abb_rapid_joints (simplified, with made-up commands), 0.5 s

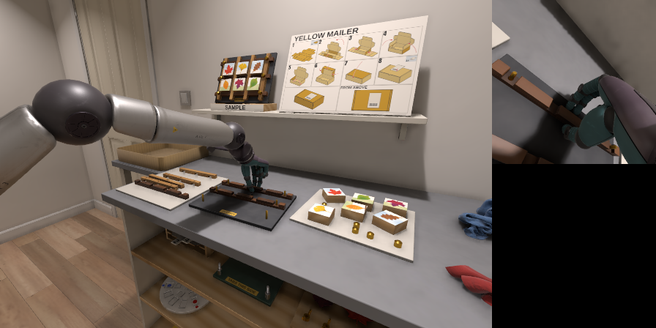R joints 17 58 23 48 -14 35 -18, 813 -63 849, 10 -9 -99, 97 23 7, 23, tips 14 26 124, 24 64 125, 7 64 125, -10 43 56, -22 42 51. Torso joints 529. Base. Camera 259 -519 1153, 71 64 -30, 66 -75 -1
MoveAbsJ [17.0,57.9,22.8,48.4,-13.8,35.2,-18.3], v10, fine, tool0;
g_MoveTo 22.8;
Set_thumb [14.0,26.1,124.3];
Set_index [23.5,64.0,125.0];
Set_middle [6.6,63.9,125.3];
Set_ring [-10.1,43.0,55.9];
Set_little [-22.2,42.2,50.7];
Set_torso [528.7];
Set_base [0.0,0.0,0.0];

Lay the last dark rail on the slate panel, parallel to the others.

MoveAbsJ [14.6,48.4,20.8,57.3,-13.9,35.0,-12.5], v150, fine, tool0;
g_MoveTo 22.9;
Set_thumb [15.0,28.0,124.3];
Set_index [23.5,65.0,125.0];
Set_middle [6.6,65.9,125.3];
Set_ring [-10.0,40.5,60.7];
Set_little [-21.1,38.7,57.0];
